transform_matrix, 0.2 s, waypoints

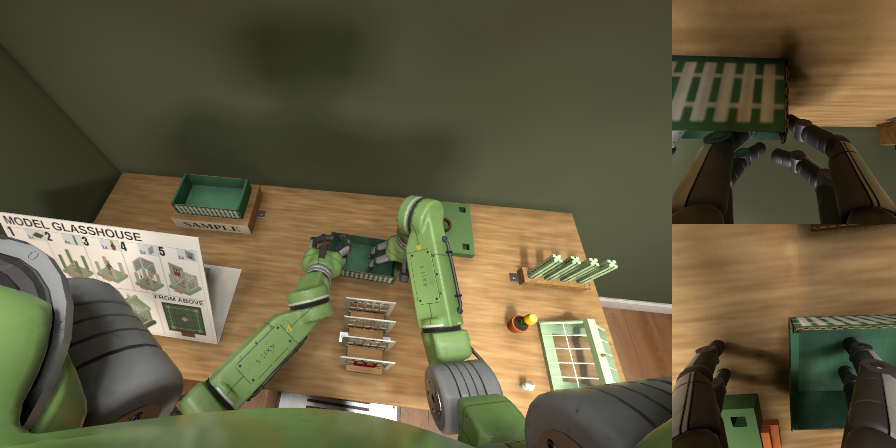R 429 -109 793, 1 0 -100, 3 100 0, 126, tips 19 -74 147, 18 74 146, -18 74 147, -18 -74 146. L 455 78 828, 82 -2 -58, 2 100 0, 10, tips 19 6 147, 18 -20 148, -18 -29 147, -18 -6 135. Base. Head 8 60. Camera 95 10 1560, 50 7 -87, 14 -99 0
right matrix: -0.999 0.031 0.007 0.429 0.031 1.000 0.004 -0.109 -0.007 0.004 -1.000 0.793; gripper: 0.126; thumb: 0.019 -0.074 0.147; index: 0.018 0.074 0.146; middle: -0.018 0.074 0.147; ring: -0.018 -0.074 0.146
left matrix: -0.575 0.023 0.818 0.455 0.016 1.000 -0.017 0.078 -0.818 0.004 -0.575 0.828; gripper: 0.010; thumb: 0.019 0.006 0.147; index: 0.018 -0.020 0.148; middle: -0.018 -0.029 0.147; ring: -0.018 -0.006 0.135
base: 0.000 0.000 0.000
head: 0.140 1.048

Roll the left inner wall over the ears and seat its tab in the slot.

right matrix: -0.999 0.035 0.000 0.426 0.035 0.999 -0.035 -0.111 -0.002 -0.035 -0.999 0.784; gripper: 0.117; thumb: 0.019 -0.073 0.147; index: 0.018 0.066 0.150; middle: -0.018 0.070 0.147; ring: -0.018 -0.073 0.147
left matrix: -0.588 0.024 0.809 0.456 0.015 1.000 -0.019 0.076 -0.809 0.000 -0.588 0.827; gripper: 0.000; thumb: 0.019 -0.006 0.139; index: 0.018 -0.014 0.146; middle: -0.018 -0.030 0.147
base: 0.001 0.000 0.000
head: 0.139 1.045
